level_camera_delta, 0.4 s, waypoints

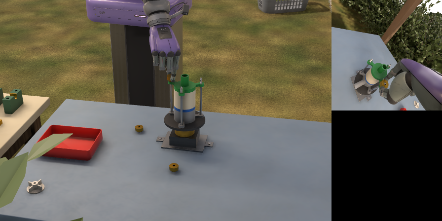R 4 560 1261, -1 100 2, 27 2 -96, 2, tips 17 32 122, 16 64 123, 7 32 73, -8 29 65, -17 31 57. Base. Camera 1561, -1 47 88, 100 2 0

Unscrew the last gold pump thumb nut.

R500500499499514499502t501498500i500500500m500500502r500500502l500500501 B500500500
